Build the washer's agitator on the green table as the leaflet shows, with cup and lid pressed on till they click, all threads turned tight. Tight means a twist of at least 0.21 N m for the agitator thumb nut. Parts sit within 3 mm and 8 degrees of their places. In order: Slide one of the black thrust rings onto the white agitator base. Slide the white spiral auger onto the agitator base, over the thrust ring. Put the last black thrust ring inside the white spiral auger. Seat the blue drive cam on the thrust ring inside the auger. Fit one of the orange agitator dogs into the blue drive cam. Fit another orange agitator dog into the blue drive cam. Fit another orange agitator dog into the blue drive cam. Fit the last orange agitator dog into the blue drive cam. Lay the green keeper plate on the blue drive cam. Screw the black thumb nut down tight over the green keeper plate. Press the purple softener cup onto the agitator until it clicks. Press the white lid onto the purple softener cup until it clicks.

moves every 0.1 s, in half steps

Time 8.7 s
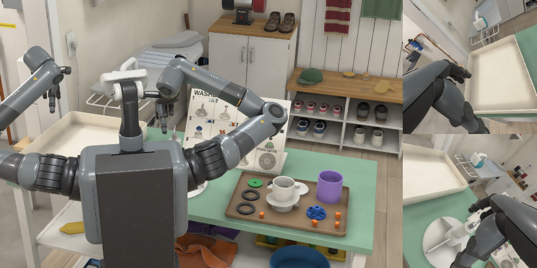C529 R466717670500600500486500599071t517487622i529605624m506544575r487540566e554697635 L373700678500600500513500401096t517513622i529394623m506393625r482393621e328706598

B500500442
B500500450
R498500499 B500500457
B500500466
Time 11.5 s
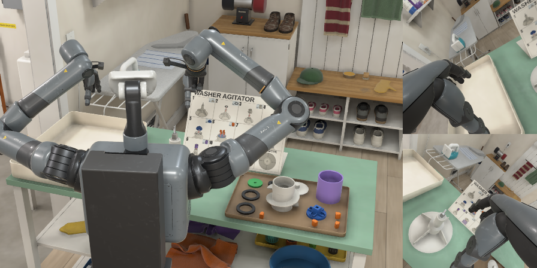C529 R486690663491600497508504600071t517487622i529605624m506544575r487540566e565681613 L400700692500600500492500400096t517513622i529394623m506393625r482393621e339706622

R465508482486508538500e512508487
R458506478481510547500e514514485
R452500477477514554500e515514483
R449492474469518560500e515514481
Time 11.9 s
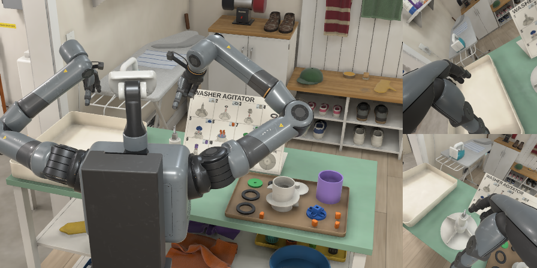C529 R476691658458590486513521597071t517487622i529605624m506544575r487540566e568683610 L400700692500600500492500400096t517513622i529394623m506393625r482393621e339706622

R450482472461524566500e516514478
R451470474454530572500e520516472
R454454479446536577500e517516474
R463442490434540582500e519516470
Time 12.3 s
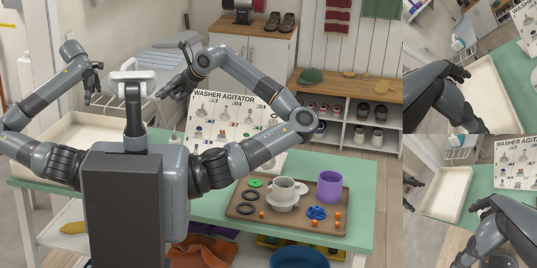C529 R464683652416549477512558580071t517487622i529605624m506544575r487540566e571686605 L400700692500600500492500400096t517513622i529394623m506393625r482393621e339706622

R476430504423544585500e520514466
R492424523414548587500e518512465
R511422542405552590500e519512460
R533426563396554592500e517510459
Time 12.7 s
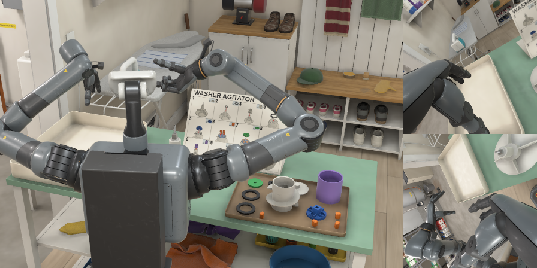C529 R461665658402479504481594530071t517487622i529605624m506544575r487540566e575688597 L400700692500600500492500400096t517513622i529394623m506393625r482393621e339706622

R557434582390554595500e515508460
R577446597387552598500e512504462
R594462604390552601500
R609476602396550602500
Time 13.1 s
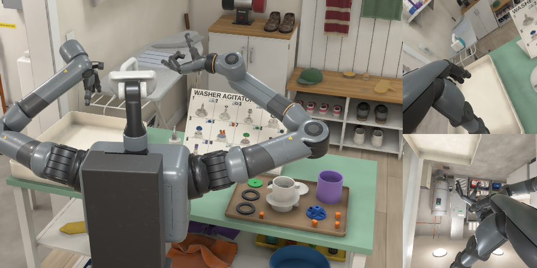C529 R478652680445453569423560480071t517487622i529605624m506544575r487540566e577689589 L400700692500600500492500400096t517513622i529394623m506393625r482393621e339706622

R618488594402548604500
R619498582408546602500
R614506568418544598500
R605510549425542594500e503504490
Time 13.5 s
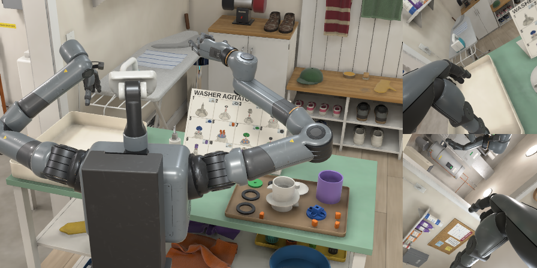C529 R505653699498495600402478497071t517487622i529605624m506544575r487540566e578689584 L400700692500600500492500400096t517513622i529394623m506393625r482393621e339706622

R593518533431540587500e503508495
R578528517434536582500e501504498
R565536503436534576500e502508499
R555544490438532568500e503508497
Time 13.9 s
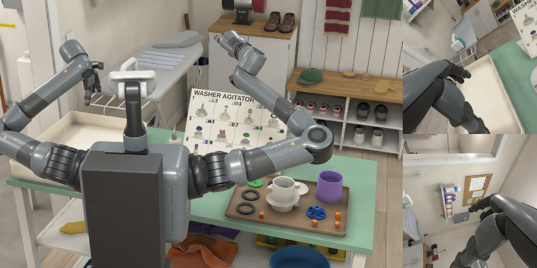C529 R523660703511548587436436543071t517487622i529605624m506544575r487540566e579690583 L400700692500600500492500400096t517513622i529394623m506393625r482393621e339706622

R546550477439528558500e501504496
R542556468439526548500e502504494
R538556460443524534500e500498492
R539556455446522525500e501496490
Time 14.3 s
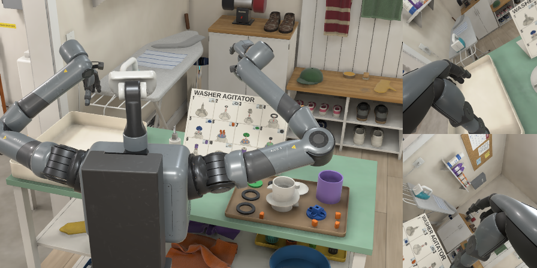C529 R532674696501583555471447580071t517487622i529605624m506544575r487540566e579690582 L400700692500600500492500400096t517513622i529394623m506393625r482393621e339706622

R538550450449516513500e501496490
R536546450453510506500e501496490
R532538449458508501500e501496490
R528532452465504499500e499492489
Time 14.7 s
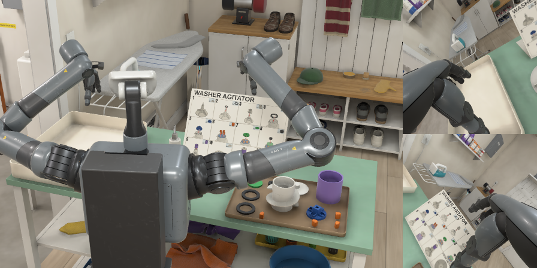C529 R539684684499597524482476595071t517487622i529605624m506544575r487540566e579689579 L400700692500600500492500400096t517513622i529394623m506393625r482393621e339706622

R525524455469502498500e499492489
R519518460473500499500
R515512469480498499500
R510510478486498498500
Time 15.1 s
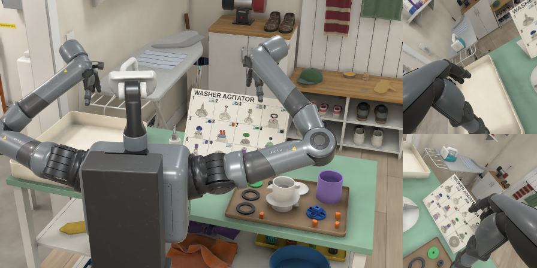C529 R544689675499600505482495598071t517487622i529605624m506544575r487540566e579688577 L400700692500600500492500400096t517513622i529394623m506393625r482393621e339706622

R506504485492500498500
R502502492496500499500
hold
hold
